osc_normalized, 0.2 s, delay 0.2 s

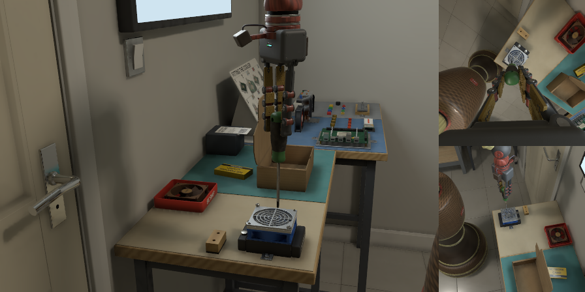R 489 -14 278, 1 0 -100, 83 -55 1, 31. Camera 104 754 506, 54 -78 -30, -83 -56 -3

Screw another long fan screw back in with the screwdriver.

[0.036, -0.021, 0.001, 0.006, -0.007, 0.585, 0.72]
